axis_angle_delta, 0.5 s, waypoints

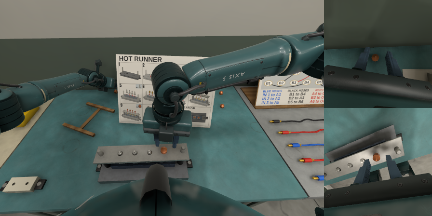R 318 -21 153, 0 1 -100, -13 -99 -1, 38. L 744 247 53, 68 -18 -71, -25 -97 0, 39. Base. Camera 110 -2 508, 70 -2 -71, -3 -100 0

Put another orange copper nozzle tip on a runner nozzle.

right position: 6.1 -9.6 0.2; rotation: 0.03 -0.04 1.00 5.5; gripper: 3.9
left position: -0.1 0.0 0.0
base: 0.0 0.0 0.0
